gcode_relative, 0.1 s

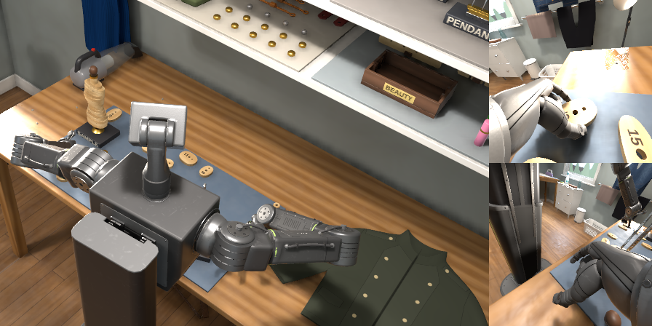R 273 -115 109, -41 -13 -90, -30 95 0, 43, tips 12 1 104, 13 77 105, 6 37 62, -8 34 55, -18 33 50. L 360 693 20, 45 23 -86, 46 -89 0, 31, tips 14 -8 105, 13 -67 105, 5 -37 54, -8 -34 49, -18 -33 44. Base. Camera -721 -552 1596, 66 29 -70, 50 -86 11

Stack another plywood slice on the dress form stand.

T1 G91 G1 X0.0 Y0.0 Z0.0 A0.0 B0.0 C0.0 S43.0
T2 G91 G1 X1.1 Y-0.9 Z8.3 A0.0 B0.0 C-0.3 S16.4
T2 M100 (thumb) 0.0 1.5 0.5
T2 M100 (index) -0.1 -2.0 0.5
T2 M100 (middle) 0.0 -1.0 -0.7
T2 M100 (little) -0.3 -1.0 -0.8
